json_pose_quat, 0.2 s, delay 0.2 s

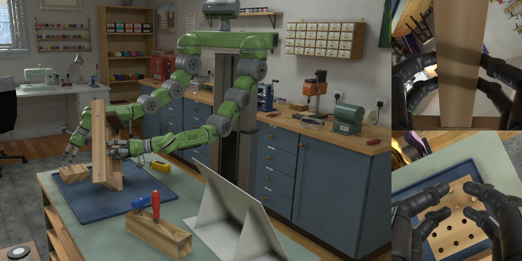R 699 -488 110, 36 -35 -87, -70 -72 0, 15, tips 18 -16 147, 18 16 146, -18 16 147, -18 -16 147. L 757 -105 243, 59 -79 -16, 71 42 56, 42, tips 18 31 144, 18 -28 144, -18 -28 144, -18 31 145. Base. Camera 1688 1002 747, -78 -56 -28, -58 81 2
{"right": {"position": [0.699, -0.488, 0.110], "rotation": [0.098, 0.894, -0.364, 0.241], "gripper": 0.015, "thumb": [0.018, -0.016, 0.147], "index": [0.018, 0.016, 0.146], "middle": [-0.018, 0.016, 0.147], "ring": [-0.018, -0.016, 0.147]}, "left": {"position": [0.757, -0.105, 0.243], "rotation": [0.638, 0.528, 0.551, -0.104], "gripper": 0.042, "thumb": [0.018, 0.031, 0.144], "index": [0.018, -0.028, 0.144], "middle": [-0.018, -0.028, 0.144], "ring": [-0.018, 0.031, 0.145]}, "base": [0.000, 0.000, 0.000]}

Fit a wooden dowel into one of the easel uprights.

{"right": {"position": [0.701, -0.490, 0.097], "rotation": [0.097, 0.895, -0.362, 0.241]}, "left": {"position": [0.756, -0.105, 0.246], "rotation": [0.639, 0.526, 0.552, -0.106], "gripper": 0.028, "thumb": [0.018, -0.017, 0.118], "index": [0.020, 0.031, 0.101], "middle": [-0.016, 0.031, 0.100], "ring": [-0.016, -0.032, 0.101]}}
